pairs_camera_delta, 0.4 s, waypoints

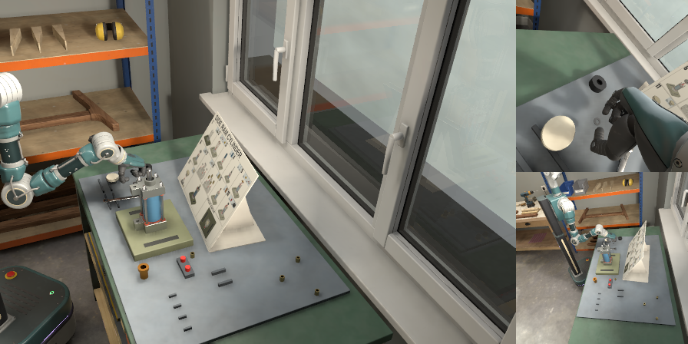R -456 29 1900, -5 83 56, 68 -38 63, 14, tips 18 26 106, 18 68 108, 6 44 74, -10 40 66, -21 39 59. Base. Camera 1920, 6 -83 -56

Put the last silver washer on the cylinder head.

position x=-1 y=+2 z=+5 rotation rx=+0.2 ry=-1.6 rz=-1.1 thumb thumb_x=+0 thumb_y=+0 thumb_z=+0 index index_x=+0 index_y=+0 index_z=+0 middle middle_x=+0 middle_y=+0 middle_z=-1 ring ring_x=+0 ring_y=+0 ring_z=+0 little little_x=+0 little_y=+0 little_z=+0 | base forward=+0 left=+0 turn_left=+0.0
